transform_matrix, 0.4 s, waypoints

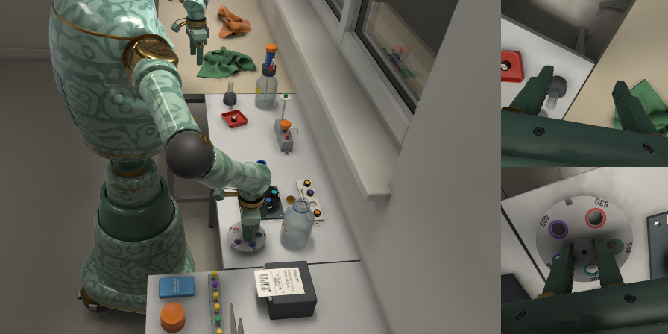R 237 -461 45, 1 0 -100, 31 95 0, 25. L 320 278 197, 0 1 -100, 0 100 1, 70. Camera -139 -1187 1004, 34 67 -66, 92 -38 8
right matrix: -0.950 0.312 0.009 0.237 0.312 0.950 -0.003 -0.461 -0.010 0.000 -1.000 0.045; gripper: 0.025
left matrix: -1.000 0.000 0.003 0.320 0.000 1.000 0.008 0.278 -0.003 0.008 -1.000 0.197; gripper: 0.070

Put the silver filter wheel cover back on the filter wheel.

right matrix: -0.949 0.314 0.009 0.272 0.314 0.949 -0.004 -0.419 -0.010 -0.001 -1.000 0.107; gripper: 0.000
left matrix: -1.000 0.000 0.003 0.320 0.000 1.000 0.008 0.279 -0.003 0.008 -1.000 0.196
